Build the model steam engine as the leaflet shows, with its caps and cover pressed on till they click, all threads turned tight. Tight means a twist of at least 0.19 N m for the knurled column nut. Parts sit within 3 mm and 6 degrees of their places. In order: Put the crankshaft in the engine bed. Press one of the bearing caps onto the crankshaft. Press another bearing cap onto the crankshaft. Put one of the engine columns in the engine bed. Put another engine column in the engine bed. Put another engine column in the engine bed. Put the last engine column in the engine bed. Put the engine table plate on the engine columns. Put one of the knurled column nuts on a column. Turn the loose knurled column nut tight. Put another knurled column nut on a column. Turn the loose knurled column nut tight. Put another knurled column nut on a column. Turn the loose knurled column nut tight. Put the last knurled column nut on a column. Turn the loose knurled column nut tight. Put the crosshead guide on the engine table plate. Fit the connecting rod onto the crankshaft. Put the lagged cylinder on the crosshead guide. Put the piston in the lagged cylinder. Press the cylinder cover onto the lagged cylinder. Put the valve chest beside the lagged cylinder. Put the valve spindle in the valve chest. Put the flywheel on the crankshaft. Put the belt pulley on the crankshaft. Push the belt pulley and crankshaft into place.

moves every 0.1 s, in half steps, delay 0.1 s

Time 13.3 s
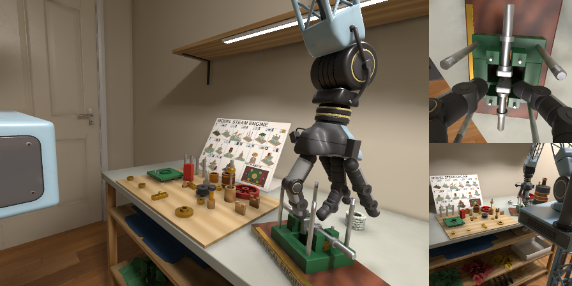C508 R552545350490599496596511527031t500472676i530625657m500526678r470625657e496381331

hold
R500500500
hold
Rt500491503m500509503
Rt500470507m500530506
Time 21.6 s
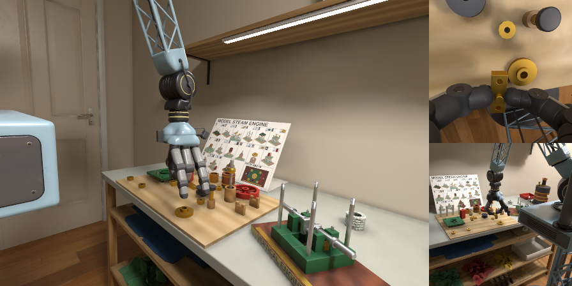C508 R479549397506599492551490415011t500480658i530599675m500514660r470595676e438376370

R594446435500524500500e531472449
R594446435497522499500i500497501m500471480
R595448434497522499500
R598452435497520499500
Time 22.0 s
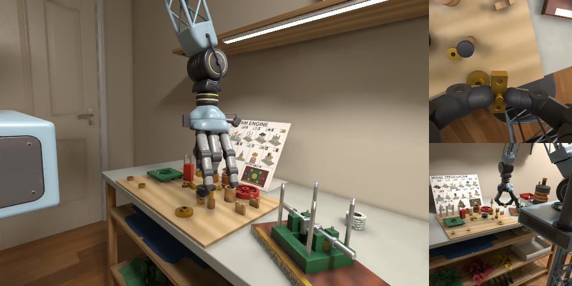C508 R499537383504599491535490407011t500480658i530597675m500514660r470595676e445370358

R600456435500516500500
R599462433500512500500
R600470430499508498500
R602478428
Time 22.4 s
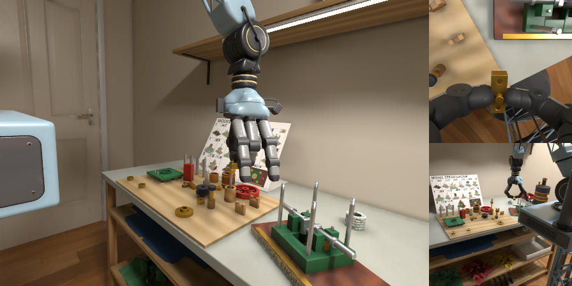C508 R520528369502600490523490403011t500480658i530595676m500514660r470595676e453367350

R599490427
R599504427497496499500
R591530427497494499500
R580552433499492498500
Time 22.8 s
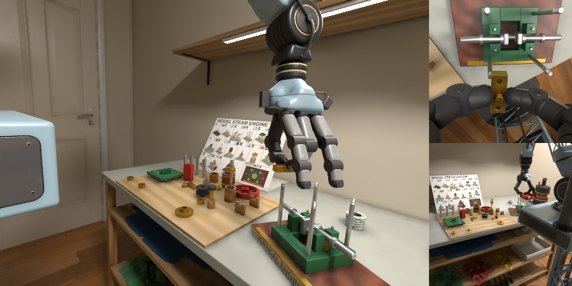C508 R542526353503599490523489403011t500480658i530595676m500514660r470595676e465370347

R556568448499492498500
R532572465
R512564485501498497500
R503550497
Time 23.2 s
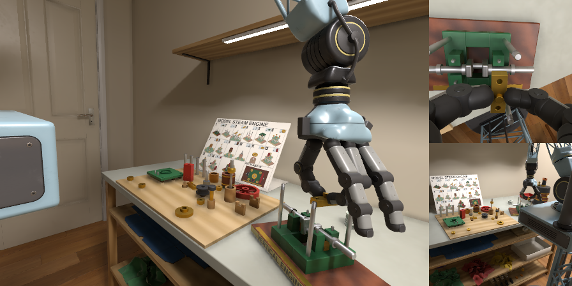C508 R555539341503599489527489404011t500480658i530595676m500514660r470595676e482378347

R498528501
hold
hold
hold
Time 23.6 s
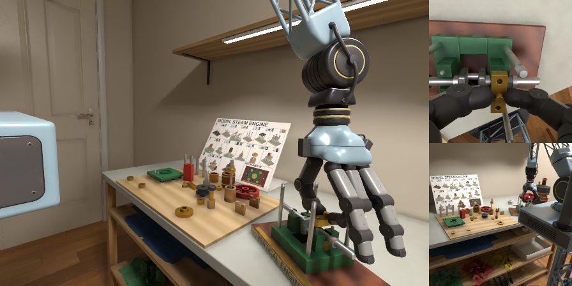C508 R555546341504599490528489404011t500480658i530595676m500514660r470595676e486382348

R502506499
R502512499503500501500
R502512499
R501508497
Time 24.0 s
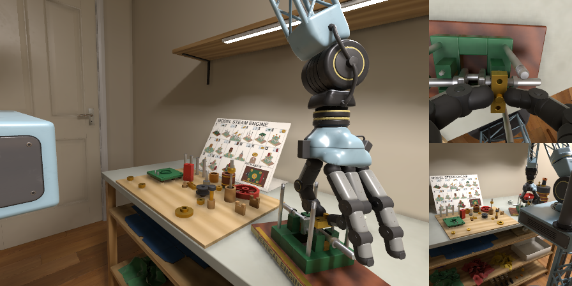C508 R555547341504599490528490404011t500480658i530595676m500514660r470595676e487382348

R498506501
R498506501t500520485i500499500m500471481
hold
hold
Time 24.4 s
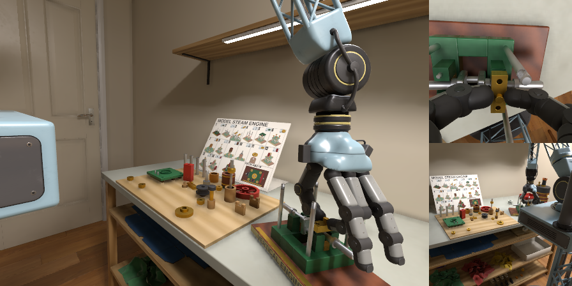C508 R555549341503600491528490404011t500480658i530595676m500514660r470595676e489383348

R500498500
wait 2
R500504500
R500508500
R500512500498500501500
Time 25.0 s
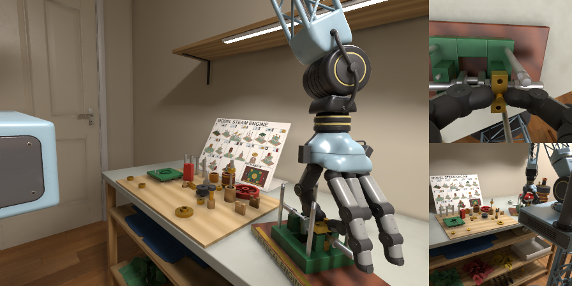C508 R555549341503600491528490404011t500480658i530594676m500514660r470595676e489384348

R500516500
R500522500
R500528500t500519488m500470479
R500530500
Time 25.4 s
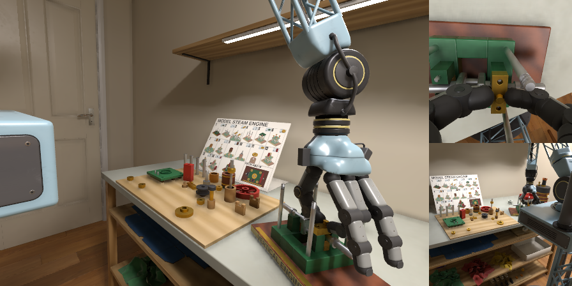C508 R555551341503599490528490404011t500480657i530594676m500515659r470595676e490385349

R500532500
hold
hold
R501522497
R501512497e509504495
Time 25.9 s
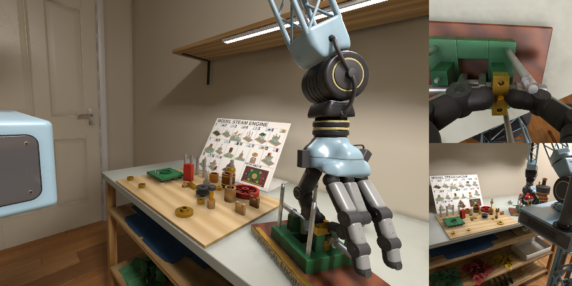C508 R555551341504600491528490404012t500481655i530594676m500516657r470595676e490385349

R501504497e504500494
R499498498e499498498
R500496500e496498501
R500494500e496496501
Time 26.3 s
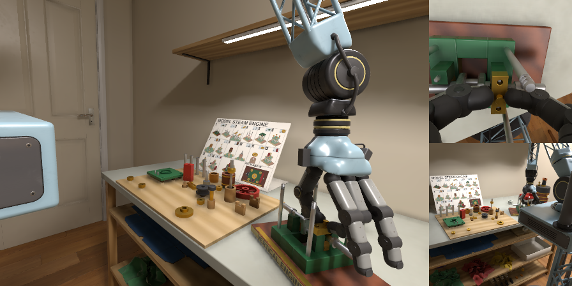C508 R555551341503599490528490404011t500480657i530594676m500515659r470595676e490384348

R500494500e496496501
Re496498501
hold
hold
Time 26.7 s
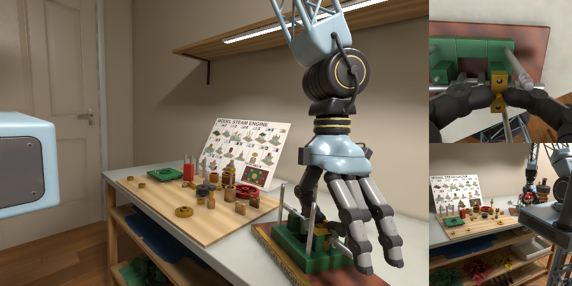C508 R555550341503599490528490404011t500480658i530594676m500514660r470595676e490384348

hold
R500496500t500511494m500483491
Rt500500499m500499500
Rt500499500m500501500
hold
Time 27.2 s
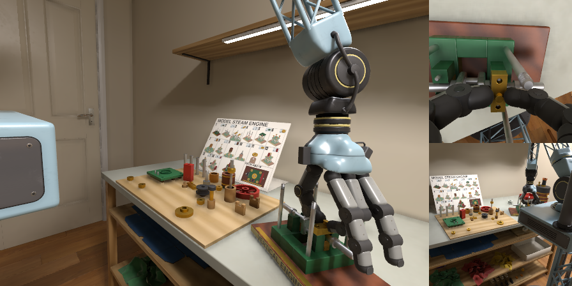C508 R555550341503599490528490404011t500480658i530594676m500514660r470595676e489384348

Rt500498500
Ri500502499m500502500r500502499
Rt500495500m500505500
Rt500497500i500505498r500505498
Rt500499500i500514492r500515492
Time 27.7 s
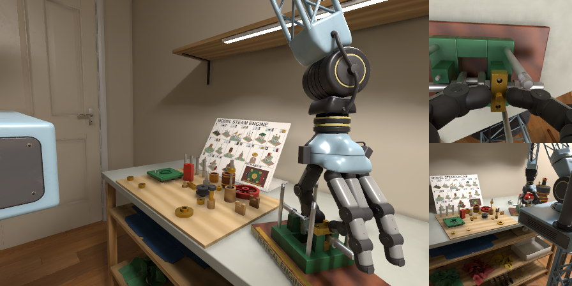C508 R555550341503599490528490404018t500477658i530596675m500517660r470596675e489384348

Rt500501500i500517490r500517490
Ri500516490m500501500r500516490
Rt500501500i500512492r500514489
Rt500501500i500509494r500510492
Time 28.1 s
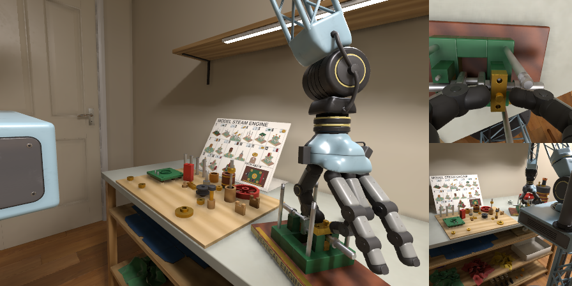C508 R555550341503599490528490404020t500477658i530614665m500520660r470615665e489384348

Ri500508494r500507494
Ri500506495
R500488500t500497500m500504500
R500468500t500496500r500501499
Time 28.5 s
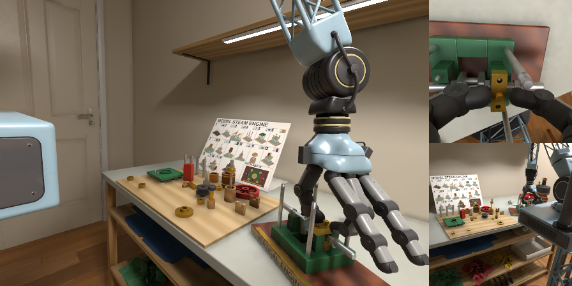C508 R555550341503599490528490404020t500477658i530623658m500520660r470624658e489384348

R500456500500494500500
R497454499500484500500
R496448501500468500500
R492434507503452501500
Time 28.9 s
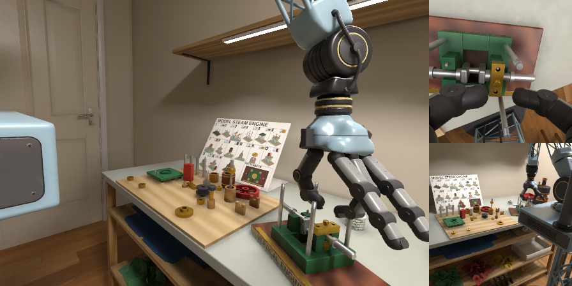C508 R555540341504599491535490407027t500474658i530624657m500524660r470624657e484379345

R486424514503438501500
R481422519501428502500
R476428528501422502500
R470436536501420502500
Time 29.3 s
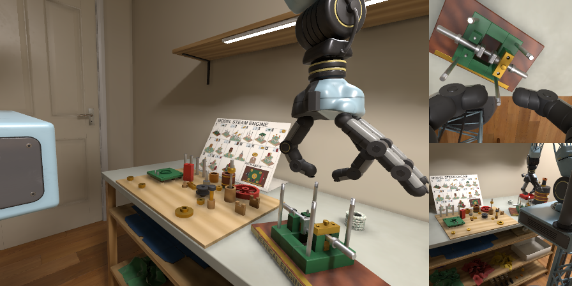C508 R552524345507600494575491434027t500473658i530624657m500524660r470624657e474369334

R464448542501422502500
R461458550501422502500
R456468556499422504500
R454476561499422504500
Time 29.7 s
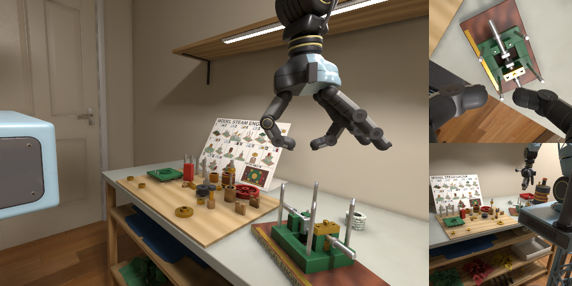C508 R544514354508600499599492488027t500473658i530624657m500524660r470624657e465362324

R451482566501422502500
R449486567501422502500
R448492567501424502500
R447496572499424503500
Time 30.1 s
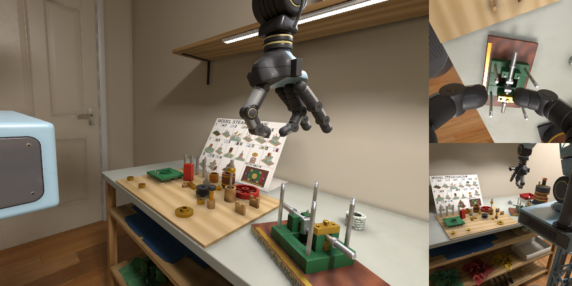C508 R533510369506600503589493545027t500473658i530624657m500524660r470624657e460360321

R446500574499422503500
R446504574501422502500
R446506574501422502500
R446508574501422502500
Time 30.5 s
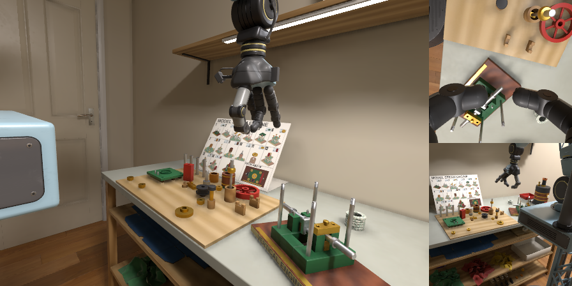C508 R521510384503600504550495587027t500473658i530624657m500524660r470624657e460360323

R444512575499422503500
R446516574498422501500
R448516574500422500500
R446520574500422500500
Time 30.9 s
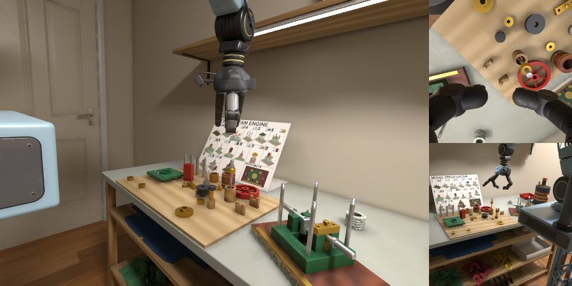C508 R510513401500600504493496600027t500473658i530624657m500524660r470624657e463362328

R447522572500422500500
R449526571500422500500
R452532568500422500500
R453536565500422500500
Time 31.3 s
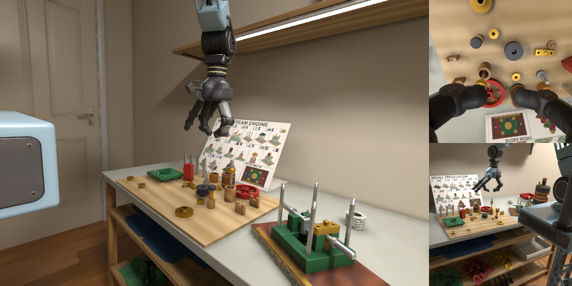C508 R498518416498600502438497579027t500473658i530624657m500524660r470624657e469367336

R454542563500422500500
R458548560500422500500
R464558553499424498500
R467568546501424497500
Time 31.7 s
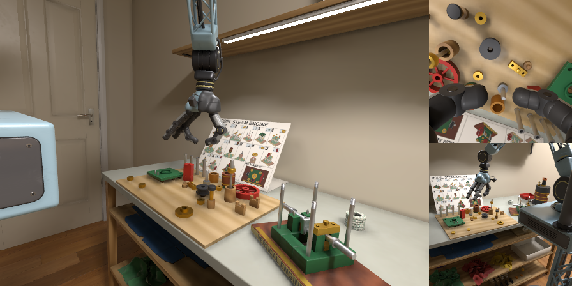C508 R489528429498600500405498531027t500473658i530624657m500524660r470624657e477375346

R473574537501424497500
R478578529501428497500
R486574520502442499500e539554539
R491560512502460499500e530542530
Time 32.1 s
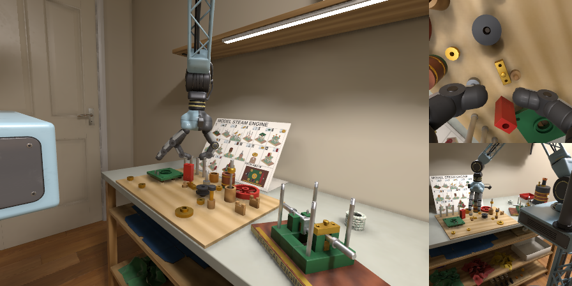C508 R483544437500600499403499477027t500473658i530624657m500524660r470624657e485387358

R498548505502478499500e517530524
R498546501502492499500e508526523
R498538501502498499500e504520518
hold
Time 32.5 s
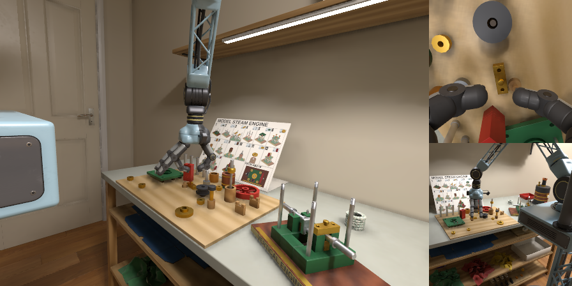C508 R483555438500600500407500463027t500473658i530624657m500524660r470624657e490396364

R501502497
hold
hold
R500514500
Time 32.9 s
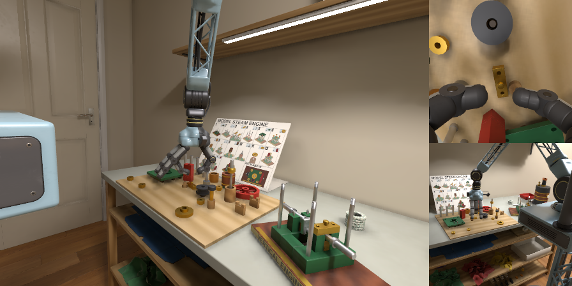C508 R483556438500600500407500462027t500473658i530624657m500524660r470624657e490397365

R500530500
R501542502
R500544500
R499538498
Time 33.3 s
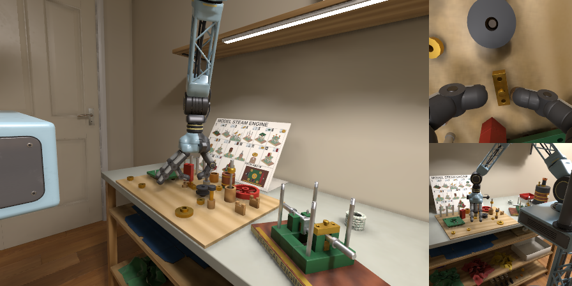C508 R483563438500600500407500463027t500473658i530624657m500524660r470624657e491400368

R502528499
R502516499
hold
hold
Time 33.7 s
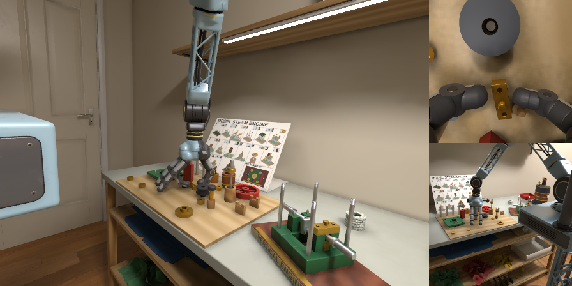C508 R483568438500600500407500463027t500473658i530624657m500524660r470624657e492404372

hold
R497502499t500504500m500498500
Rt500507500m500495500
Rm500495500
Rm500495500
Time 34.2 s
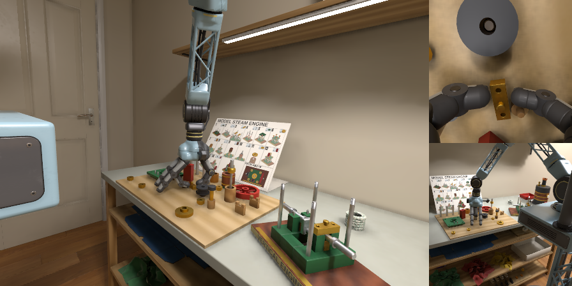C508 R483569438500600500407500463020t500478658i530624657m500521660r470624657e491404372

Rt500503500m500495500
Rt500499500m500495500
Rt500501498i500499501m500495497r500499501
Rt500509494i500494505m500484490r500495504
Rt500517489i500493506m500475482r500493506
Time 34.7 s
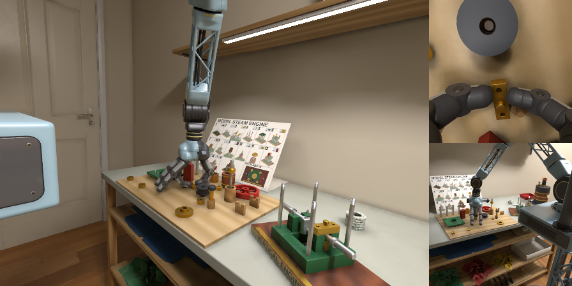C508 R483569438500600500407500463014t500479658i530624657m500516660r470624657e491404372

Ri500492506m500475484r500492506
Rt500518489i500492506m500474483r500492506
Rt500519490i500492506m500473483r500492506
R499498498t500519489i500492505m500472482r500492505
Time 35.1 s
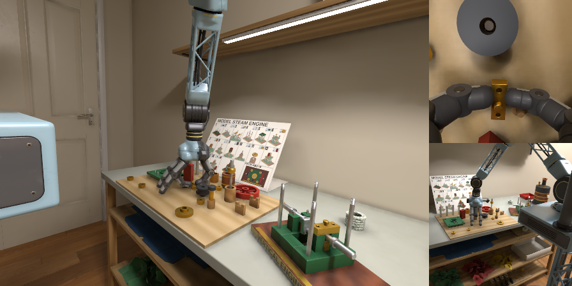C508 R483569438500600500407500463011t500481657i530615664m500515659r470616664e491404372

R499492498t500519488i500492505m500471480r500492505
R500484500i500492505r500492505
R500478500i500492505r500492505
R500476500i500492505r500492504
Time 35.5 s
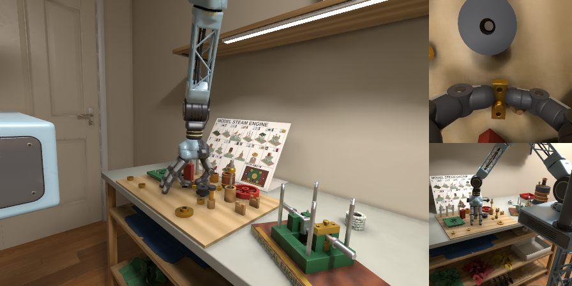C508 R483567438500600500407500463011t500481658i530606670m500515660r470606670e491403371

R502478499i500493504r500491504
R502486499
hold
hold
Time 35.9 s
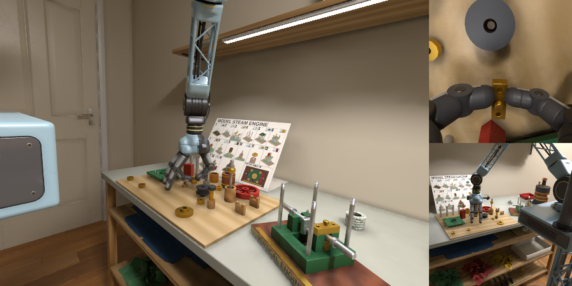C508 R483563438500600500407500463011t500481658i530598675m500515660r470596675e491400369

R505482483500512500500
R510460462500524500500
R519436440500538500500
R528424424500548500500
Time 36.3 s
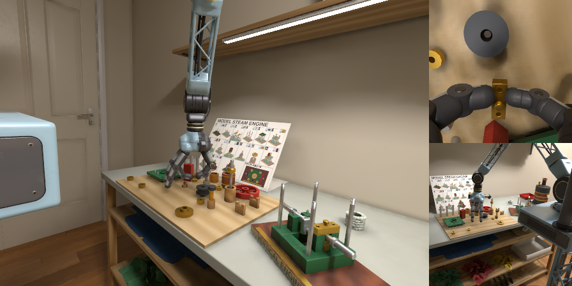C508 R484559434500600500404500471011t500481658i530597676m500515660r470595676e489396365

R539418412500556500500
R544416404500560500500
R554422402501560502500
R565432403500558500500
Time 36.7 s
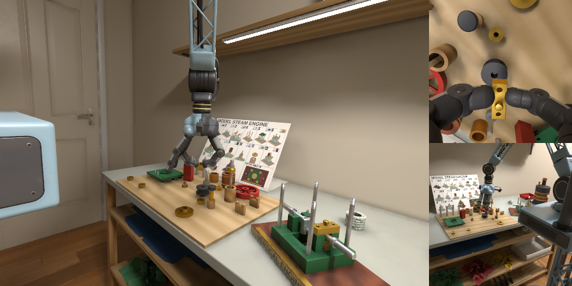C508 R491542416501600501400501510011t500481658i530597676m500515660r470595676e483379347

R576444403500558500500
R583454405498556501500
R592464406498554501500
R599474409500552500500
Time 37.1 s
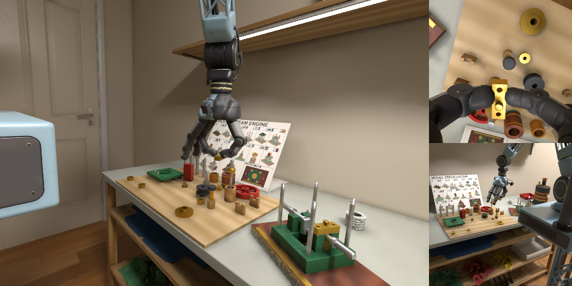C508 R506529396501600501414500550011t500481658i530597676m500515660r470595676e478369329

R600482411500550500500
R600488411499548498500
R600498411499546498500
R596506413499546498500
